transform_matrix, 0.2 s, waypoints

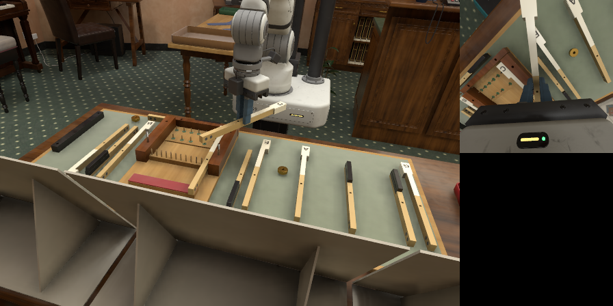R 483 -15 139, -1 1 -100, 55 84 0, 12. Base. Camera 1230 125 529, -81 -19 -55, -25 97 4
matrix: -0.838 0.546 -0.006 0.483 0.546 0.838 0.007 -0.015 0.009 0.003 -1.000 0.139; gripper: 0.012
base: 0.000 0.000 0.000

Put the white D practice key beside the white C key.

matrix: -0.958 0.286 -0.004 0.522 0.286 0.958 -0.002 -0.061 0.003 -0.003 -1.000 0.138; gripper: 0.000
